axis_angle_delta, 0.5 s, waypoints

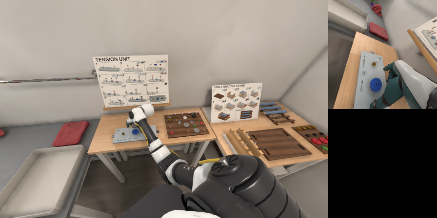R 565 -176 866, 0 1 -100, 84 54 0, 70, tips 15 -12 123, 16 103 125, 6 42 78, -10 40 66, -21 40 59. Base. Head -37 41. Camera 70 -53 1483, 59 -45 -67, -60 -80 1

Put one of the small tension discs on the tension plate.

position: -0.5 -1.0 0.8; rotation: 0.02 0.03 -1.00 3.0; gripper: 5.6; thumb: 0.0 1.3 0.1; index: -0.1 -0.9 0.1; middle: 0.0 0.1 -0.3; ring: 0.0 0.0 0.0; little: 0.0 0.0 0.0
base: 0.0 0.0 0.0
